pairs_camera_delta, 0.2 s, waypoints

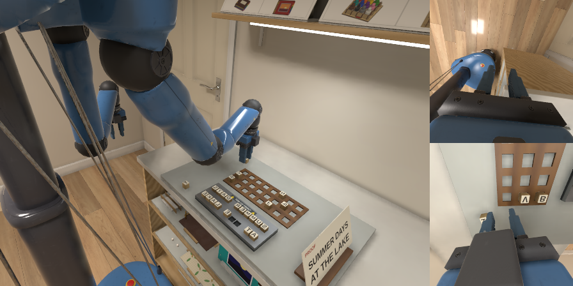R 130 62 1054, -5 87 50, -64 36 -68, 34. L -468 -41 1180, -4 86 50, 75 -31 59, 34. Base. Camera 1502, 4 -86 -51

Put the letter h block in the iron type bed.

R: position x=+11 y=-19 z=+58 rotation rx=+0.5 ry=-1.2 rz=-0.9 | L: position x=+0 y=+0 z=+0 rotation rx=+0.9 ry=+0.0 rz=+0.2 | base forward=+0 left=+0 turn_left=+0.0
